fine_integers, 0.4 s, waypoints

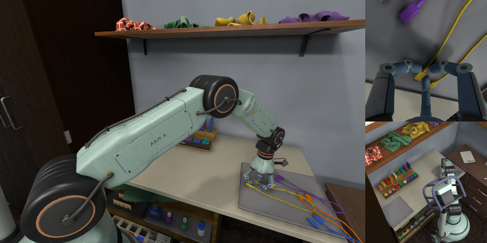R 495 -387 6, 0 1 -100, -99 15 1, 19, tips 0 -18 133, 14 8 132, -17 9 133. Base. Camera -149 -291 551, 85 35 -40, 38 -93 0
49502,-38672,567,-20449,23820,144,1945,0,-1765,13304,1433,831,13232,-1666,907,13303,0,0,0

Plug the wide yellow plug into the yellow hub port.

49395,-38703,401,-20586,23841,116,1634,0,-1960,13289,803,408,13245,-1696,1006,13278,3,12,-1
